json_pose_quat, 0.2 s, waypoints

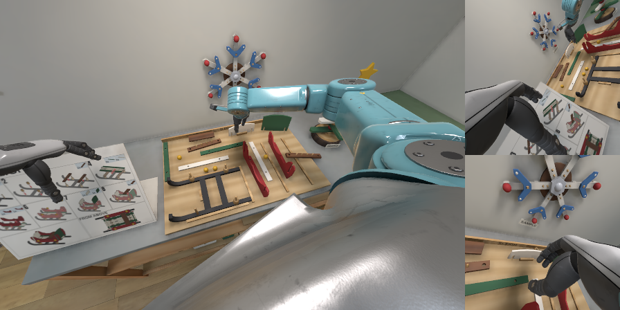R 517 -367 160, 7 5 -100, 52 -85 0, 38, tips 15 20 124, 24 73 126, 6 73 125. L 479 157 295, 0 -1 -100, -70 71 0, 96, tips 15 12 123, 21 -106 124, 4 -106 125. Base. Head -35 52. Camera 103 -43 624, 51 -35 -79, -57 -82 0
{"right": {"position": [0.517, -0.367, 0.160], "rotation": [0.012, -0.961, -0.272, -0.041], "gripper": 0.038, "thumb": [0.015, 0.020, 0.124], "index": [0.024, 0.073, 0.126], "middle": [0.006, 0.073, 0.125]}, "left": {"position": [0.479, 0.157, 0.295], "rotation": [0.001, 0.381, -0.924, 0.003], "gripper": 0.096, "thumb": [0.015, 0.012, 0.123], "index": [0.021, -0.106, 0.124], "middle": [0.004, -0.106, 0.125]}, "base": [0.000, 0.000, 0.000], "head": [-0.607, 0.907]}

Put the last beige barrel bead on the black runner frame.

{"right": {"position": [0.535, -0.392, 0.158], "rotation": [0.009, -0.981, -0.190, -0.050], "thumb": [0.014, 0.021, 0.124]}}
